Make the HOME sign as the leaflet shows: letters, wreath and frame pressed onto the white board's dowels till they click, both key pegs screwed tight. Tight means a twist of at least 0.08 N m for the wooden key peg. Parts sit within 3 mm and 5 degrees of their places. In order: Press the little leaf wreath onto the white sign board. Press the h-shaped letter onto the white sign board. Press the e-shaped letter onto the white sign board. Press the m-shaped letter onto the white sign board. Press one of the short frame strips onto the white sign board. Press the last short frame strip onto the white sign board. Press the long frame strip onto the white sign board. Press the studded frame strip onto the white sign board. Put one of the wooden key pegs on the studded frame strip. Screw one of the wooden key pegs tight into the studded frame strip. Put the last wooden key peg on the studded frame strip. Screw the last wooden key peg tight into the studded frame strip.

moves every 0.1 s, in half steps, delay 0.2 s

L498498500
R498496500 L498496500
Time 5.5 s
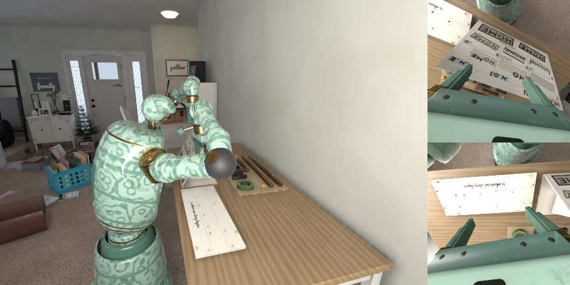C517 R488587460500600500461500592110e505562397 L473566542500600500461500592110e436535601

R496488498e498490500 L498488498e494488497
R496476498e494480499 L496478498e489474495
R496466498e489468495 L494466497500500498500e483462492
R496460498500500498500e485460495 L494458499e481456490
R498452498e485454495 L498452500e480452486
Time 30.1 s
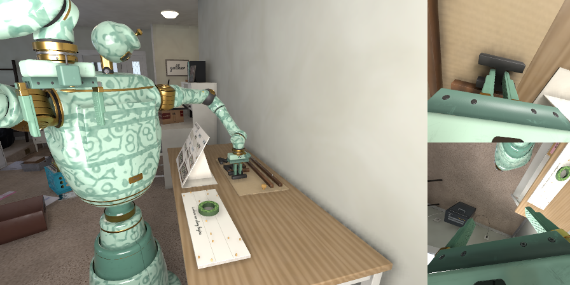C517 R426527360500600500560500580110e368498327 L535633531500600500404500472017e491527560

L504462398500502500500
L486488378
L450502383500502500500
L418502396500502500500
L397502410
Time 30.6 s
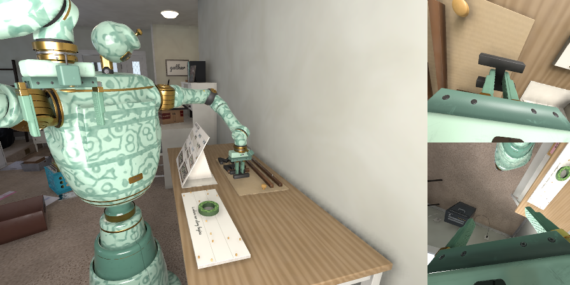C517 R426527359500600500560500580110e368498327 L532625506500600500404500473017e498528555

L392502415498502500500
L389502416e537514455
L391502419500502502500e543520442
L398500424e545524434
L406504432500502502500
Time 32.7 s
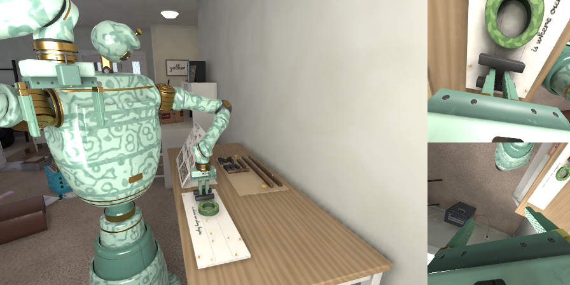C517 R426527360500600500560500580110e367498327 L488633472499600500403499476017e513541530

L500512500500500500500
L500512500
L500518500
L500522500
hold
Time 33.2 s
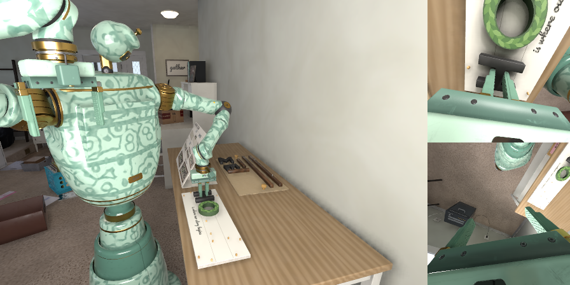C517 R426527360500600500560500580110e367498327 L489635472500600500403500476017e513542529

hold
hold
L500512502
L500506502500500500510
L500504500500500500507
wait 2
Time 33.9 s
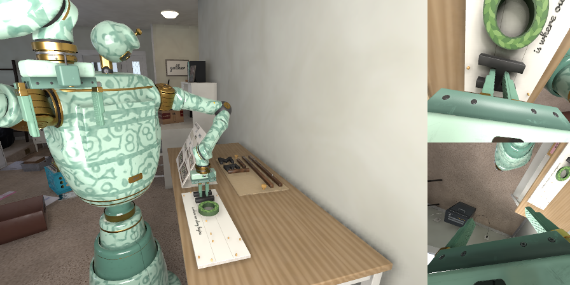C517 R426528360500600500560500580110e367498327 L489636472500600500403500476027e513543529

L498494502
L500480502
L505462503
L525448518
L551448540500500500540
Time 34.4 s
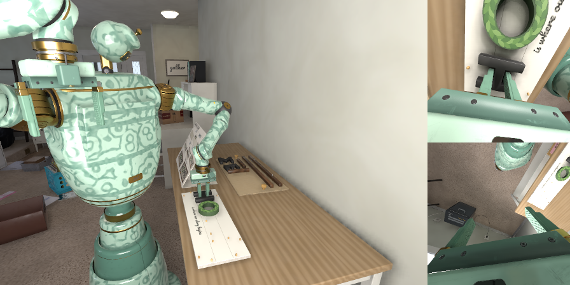C517 R426527360500600500560500580110e367498327 L489633472500600500403500476024e513540531

L577466560500500500540
L595488572500500500540
L604498578500500500536
L604500578
L602500578
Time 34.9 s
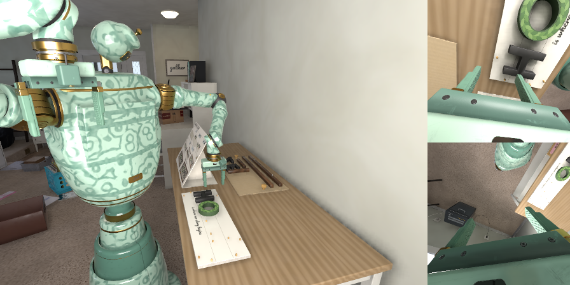C517 R426527360500600500560500580110e367498327 L506625485500600500403500476091e503530549

L602500578502500500500
L596500585
L584500594
L552500610
L519498621
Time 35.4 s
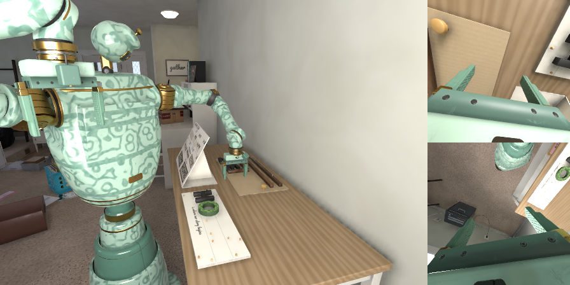C517 R426527360500600500560500580110e367498327 L532625506499600500403499476099e497528555

Re498500500 L490498629e436488549
L476498628e430490548
L469500624e431490542
L469500622500500500500e439486534
L472500611e449492526
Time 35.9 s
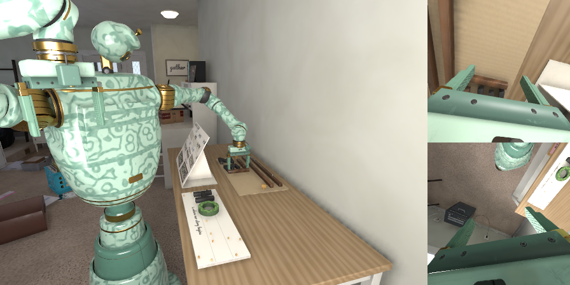C517 R426527360500600500560500580110e367498327 L534625538500600500403500476099e482525567

L477500595
L484508564
L489514539
L497514516
L499508506
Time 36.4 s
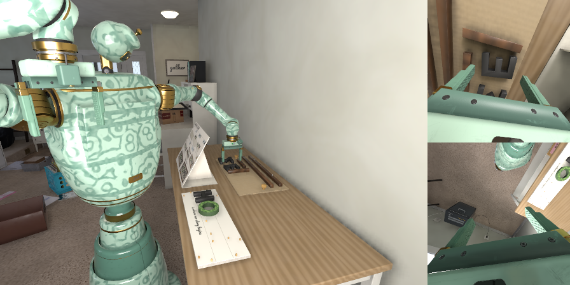C517 R426527360500600500560500580110e367498327 L529626561500600500403500476099e474523571

L500504500
hold
hold
hold
L500518502500490500500
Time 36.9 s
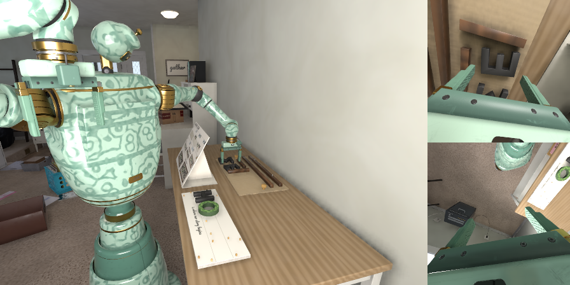C517 R426527360500600500560500580110e367498327 L529628563500600500403500476099e474524570

L499534504500482500500
L500542502500486500500e537506479
L498540500500494500500e539504480
L498524500
L500508502500498500500
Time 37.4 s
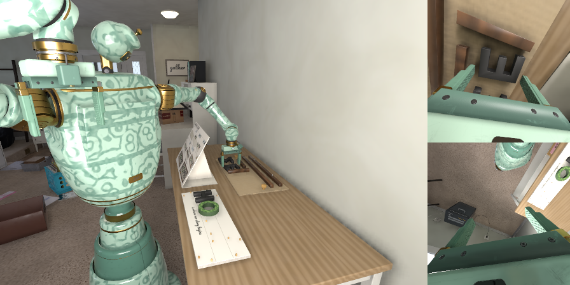C517 R426527360500600500560500580110e367498327 L528636563500600500405500468099e481525567

hold
L500500500500500500472
hold
hold
hold
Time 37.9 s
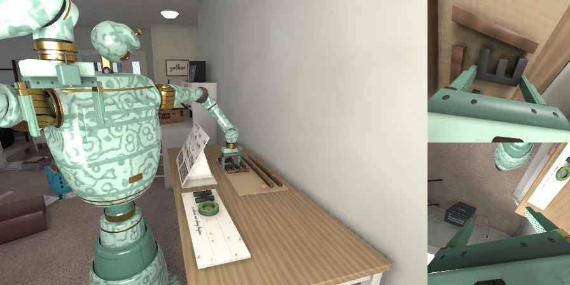C517 R426527360500600500560500580110e367498327 L529637563500600500406500467085e482526566

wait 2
L500478500
L499458494e477480511
L494444470
L491442439500502500500
L488460403
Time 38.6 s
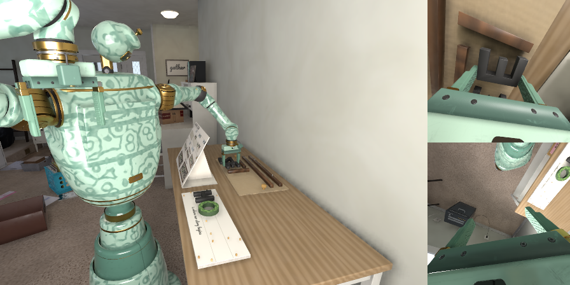C517 R426527360500600500560500580110e367497327 L528630561500600500406500467085e478522569

L484484378502502500500
L482500365
L482502365500502500500
L482502367498502500500
L482500367498502500500
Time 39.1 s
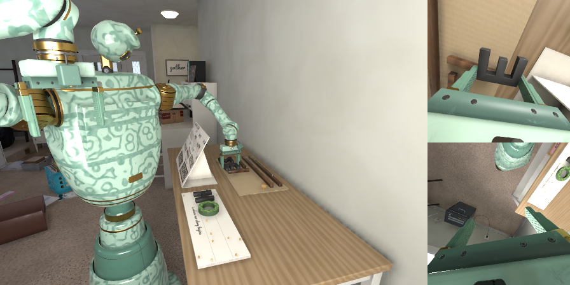C517 R426527360500600500560500580110e367497327 L524625531500600501405500469085e483522566

L482502367
L482502365498504500500
L482502367
L482500367e571536419
L482500367500502500500e572532407
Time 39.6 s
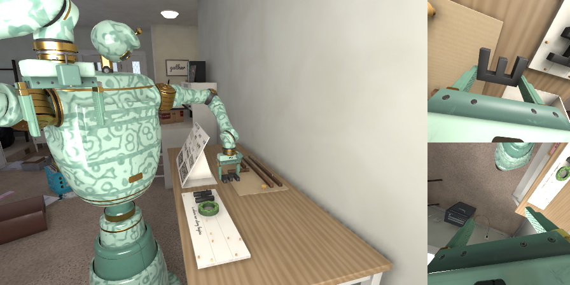C517 R426527360500600500560500580110e367497327 L519626496500600500404500471085e499530553

L482500367500504500500e568528396
L482500367e559526388
L482500369e550524384
L482500367498502500500e539524379
L482500367498504500500
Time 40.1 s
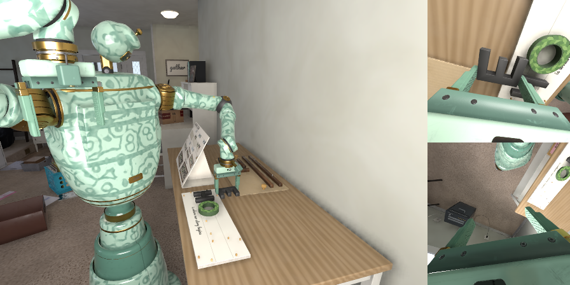C517 R426527360500600500560500580110e367498327 L514626462500600501404500472085e516537526

L482500367
L482502369498502500500
L482500367498502500500
L482500369
L483500380498502500500
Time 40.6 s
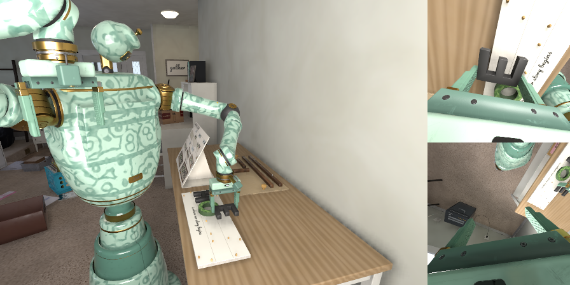C517 R426527360500600500560500580110e367497327 L509626427500600500403500475085e519543493

L486502395
L490506422498502500500
L495510450
L499512477
L501510494
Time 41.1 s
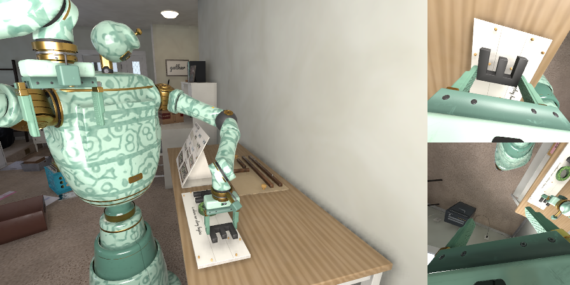C517 R426527359500600500560500580110e367497327 L505628403499600500403499476085e513546470

hold
L500504502
hold
hold
hold
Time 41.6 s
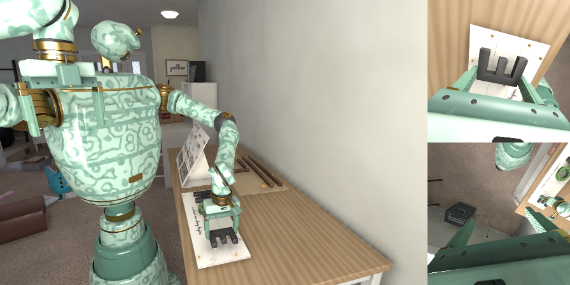C517 R426527360500600500560500580110e367498327 L506629402500600500403500476085e512548470

L500510502
L500518502500500498500
L500520502
L500516500
L500516502
L500514502
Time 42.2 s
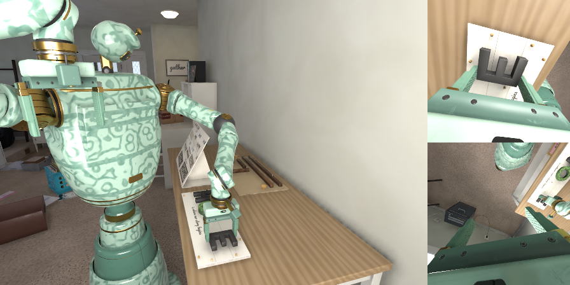C517 R426527360500600500560500580110e367498327 L506633402500600500403500476085e511550469

L500514500
L500516502
L500520502
L500522502
hold
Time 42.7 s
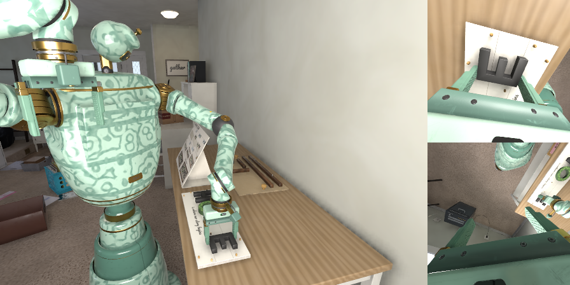C517 R426527360500600500560500580110e367497327 L506635402500600499403500476086e510551469

hold
hold
L500512502
L500506502502500500510
L500504502502500500507
hold
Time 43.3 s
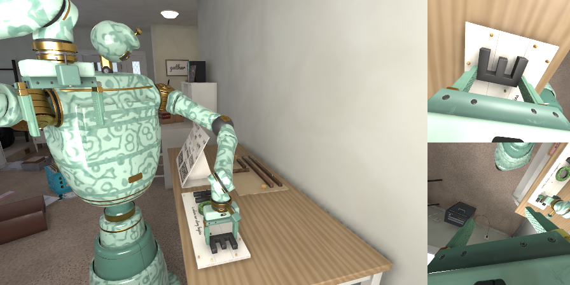C517 R426527360500600500560500580110e367498327 L506635402500600500403500476085e510551469

hold
L498494500
L500478500
L501460504
L503448533
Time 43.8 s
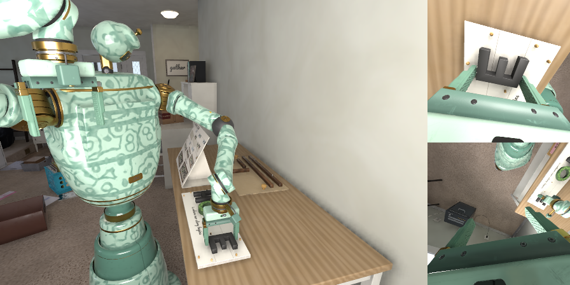C517 R426527360500600500560500580110e367498327 L505635402500600501403500476092e511550469

L506450567500500500513
L509468600
L512488621
L512498632
L512500634
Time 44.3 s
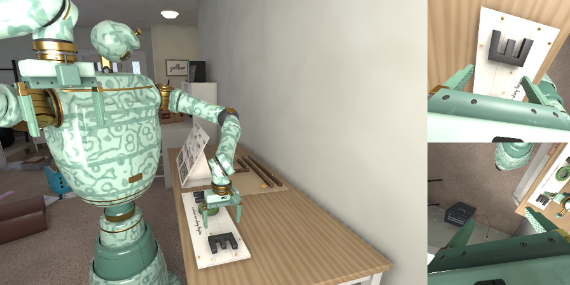C517 R426527360500600500560500580110e367498327 L507625417501600500403501476105e519543487

L510500631
L510500633
L510500633502502500500
L510500633
L513500630
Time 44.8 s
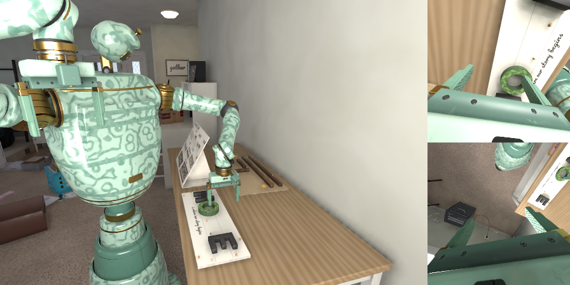C517 R426527360500600500560500580110e367498327 L511624451501600500403501476105e518538520

L511500629
L511500629
L511500629
L510500631500502502500
L511500629
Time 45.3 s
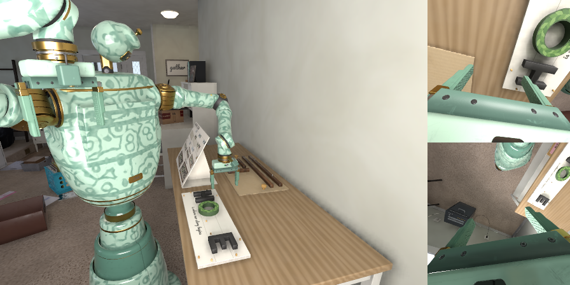C517 R426527360500600500560500580110e367498327 L514625484501600500403501477105e503531549

L511500629
L513500630e426472557
L511498629502500500500e428478548
L511498627e432478540
L511498629e438482531
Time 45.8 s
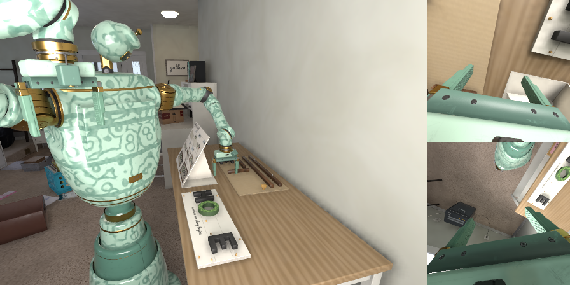C517 R426527360500600500560500580110e367498327 L517625518500600500402500478105e483523566

L511500629
L511500629
L513498628
L513500630500502500500e480502508
L511500625e482508506
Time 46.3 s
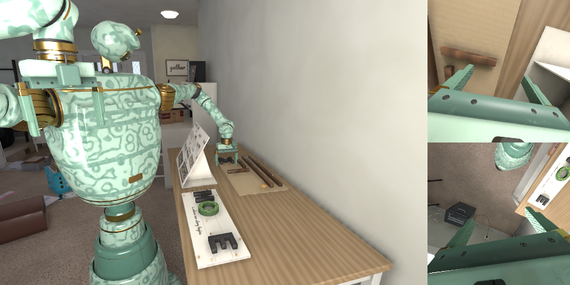C517 R426527360500600500560500580110e367498327 L521625552500600500402500478105e471519572

L510500613e493510503
L508500594e500512500
L506508565
L504516538
L502514517
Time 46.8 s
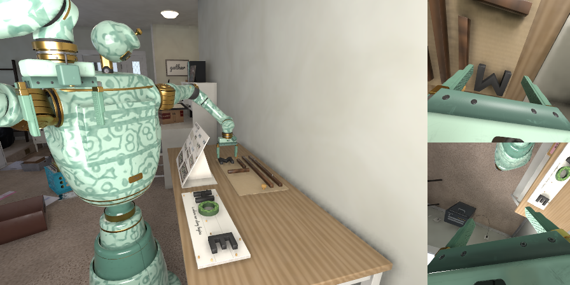C517 R426527360500600500560500580110e367498327 L524625580500600500402500478105e470522572

L499508506
hold
hold
L500500498
hold
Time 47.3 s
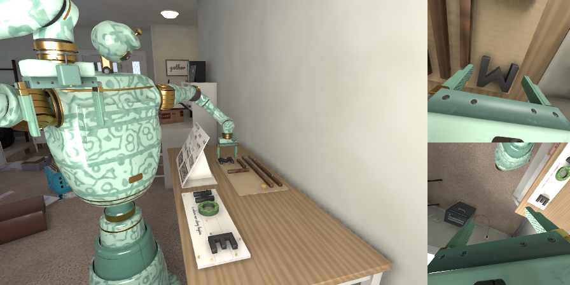C517 R426527360500600500560500580110e367498327 L524628584500600500402500479105e471524572

L500500500
hold
L500502502
L499508506500504500500
L496516509500508500500
L495526511500508502500
L496534507500506502500
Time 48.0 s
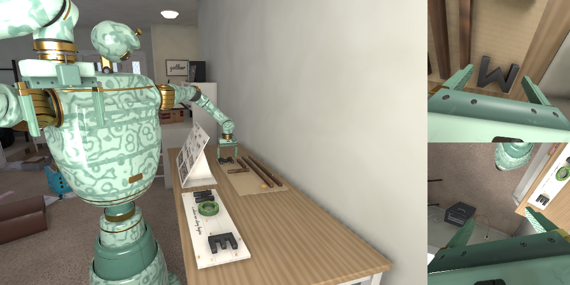C517 R426527360500600500560500580110e367498327 L524629584500600500402500481105e472525571

L500534502500504500500
L498528502
L498514502
hold
hold
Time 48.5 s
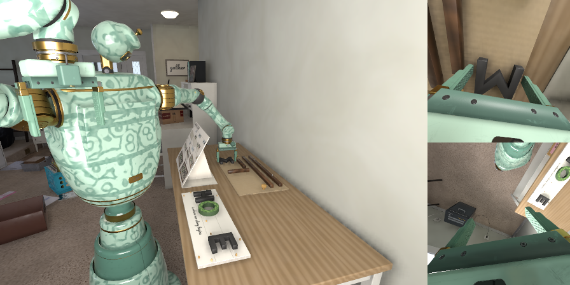C517 R426527360500600500560500580110e367498327 L523637586500600500401500484105e477528569

L500500500500500500472
hold
hold
hold
hold
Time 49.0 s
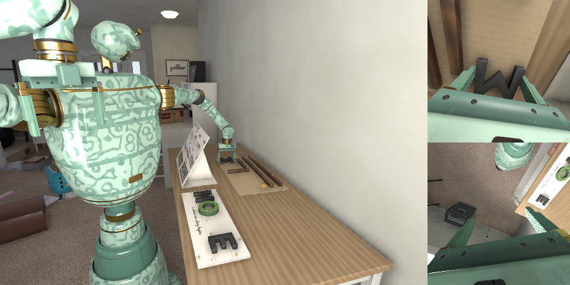C517 R426527360500600500560500580110e367498327 L524637586500600500401500484091e477528569

hold
L500480500
L501458494
L506442471500508500500
L515440440500516500500
L523458405500524500500
L530484382500528500500
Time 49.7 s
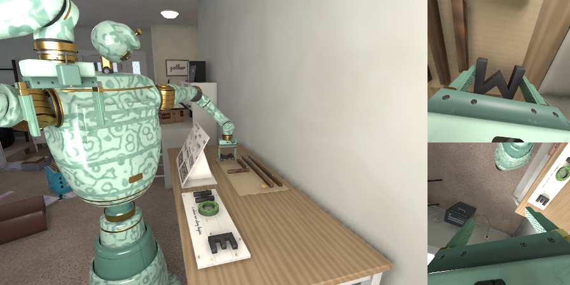C517 R426527360500600500560500580110e367498327 L525627580500600500401500490091e472522571

L533500370500532500500e538504484
L533502368500532502500e545514479
L531500368500532500500e548516476
L531500370498532500500e553518471
L531500370498532500500
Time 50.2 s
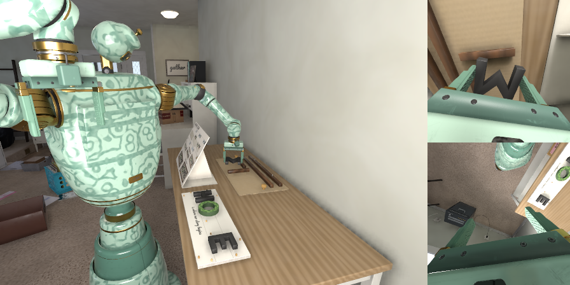C517 R426527360500600500560500580110e367497327 L533625547500600501401500517091e481522567

L530500371500532500500
L520500369500534500500
L508502369498534500500
L487502370498534500500
L469500372500532500500
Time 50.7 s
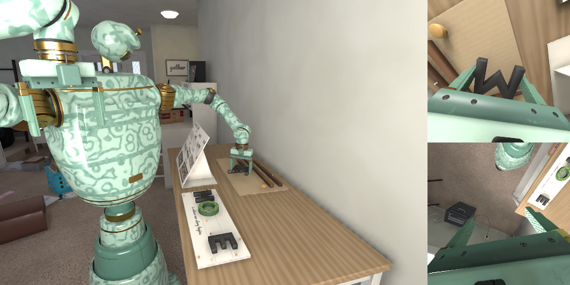C517 R426527360500600500560500580110e367497327 L538626513500600500411500545091e497528556

L454500375500532500500
L447500378500532500500e546516440
L442500381498532500500e546518430
L442498381498532500500e546518422
L440500380500532500500
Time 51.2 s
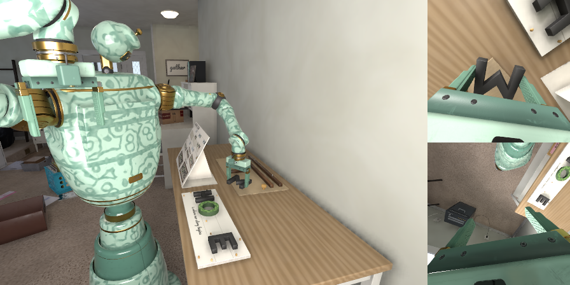C517 R426527360500600500560500580110e367498327 L527626481500600500428500569091e509533541

L443500379500532500500
L443500379498532502500
L440500380498532502500
L442500381500532500500
L444500381500532500500
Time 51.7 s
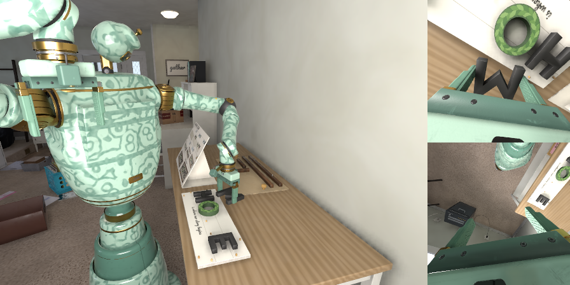C517 R426527360500600500560500580110e367498327 L511626450500600500451500587091e519539515

L447500388498530500500
L454500404498526500500
L464504429498520500500
L477510454498512500500
L488512479500506500500
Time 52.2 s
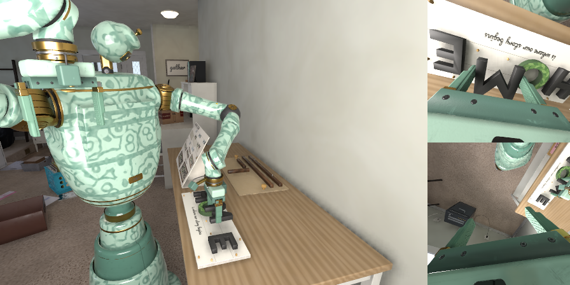C517 R426527359500600500560500580110e367498327 L498627423500600500473500596091e519543487

L497510493
L500506500
L500504500
hold
hold
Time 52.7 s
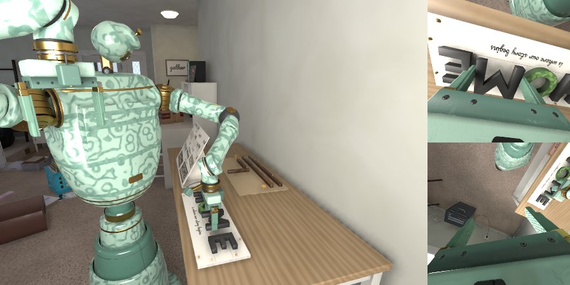C517 R426527360500600500560500580110e367498327 L497629420500600500476500597091e518544484

L500500502
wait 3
L500508502
L500516502
L500518502
L500516500
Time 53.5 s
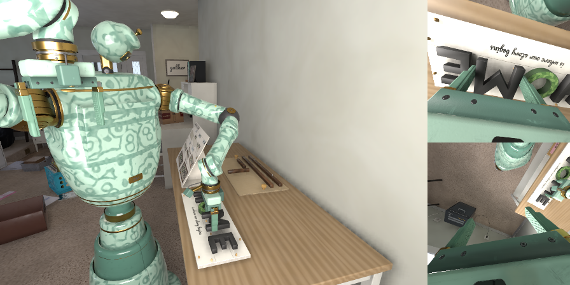C517 R426527360500600500560500580110e367498327 L497631421500600500476500597091e517545484

L500514500
L500514502
L500514502
L500512502
L500516502
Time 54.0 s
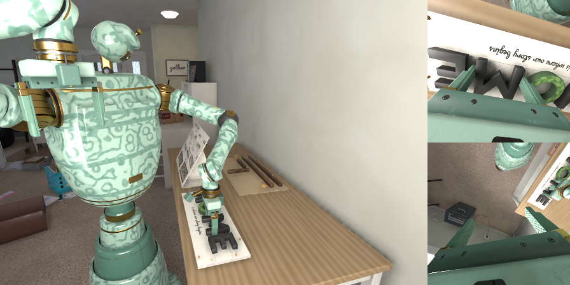C517 R426527360500600500560500580110e367498327 L497635421500600500476500597091e516548483

L500518502
L500518502
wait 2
L500510502
L500504502500500500510
L500504502500500500507
